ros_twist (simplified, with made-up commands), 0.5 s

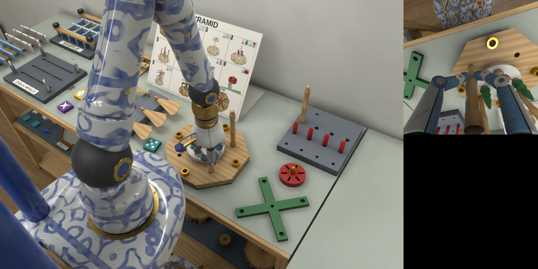R 349 -20 87, 0 1 -100, 70 71 1, 10, tips 0 -11 146, 13 7 146, -12 6 146. Base. Camera -153 -446 879, 52 46 -72, 60 -80 -8

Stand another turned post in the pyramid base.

twist: {linear: {x: 0.000, y: -0.001, z: 0.000}, angular: {x: 0.00, y: -0.02, z: 0.00}}
gripper: {position: 0.018}
thumb: {thumb_x: 0.000, thumb_y: -0.022, thumb_z: 0.006}
index: {index_x: 0.029, index_y: 0.017, index_z: 0.013}
middle: {middle_x: -0.025, middle_y: 0.013, middle_z: 0.011}
cmd_vel: {linear: {x: 0.000, y: 0.000}, angular: {z: 0.000}}
